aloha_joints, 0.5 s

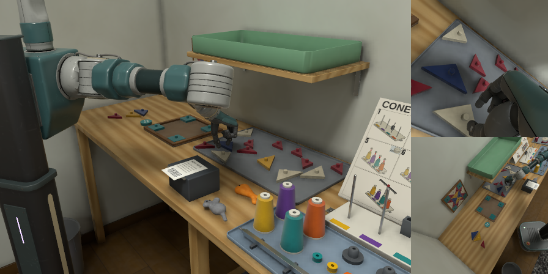R joints 75 106 -98 132 37 -62 85, 363 -444 60, 1 -1 -100, 76 -65 1, 12, tips 15 28 124, 15 66 126, 7 43 74, -10 40 66, -22 39 60. Torso joints 651. Base. Camera -732 -727 558, 88 28 -39, 29 -96 -3
[1.312, 1.847, -1.705, 2.298, 0.651, -1.077, 1.479, 0.12, 0.015, 0.028, 0.124, 0.015, 0.066, 0.126, 0.007, 0.043, 0.074, -0.010, 0.040, 0.066, -0.022, 0.039, 0.060, 0.651, 0.000, 0.000, 0.000]

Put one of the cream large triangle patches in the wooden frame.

[1.276, 1.801, -1.765, 2.257, 0.563, -1.032, 1.559, 0.12, 0.015, 0.028, 0.125, 0.015, 0.065, 0.126, 0.006, 0.044, 0.074, -0.010, 0.040, 0.066, -0.021, 0.039, 0.059, 0.651, 0.000, 0.000, 0.000]
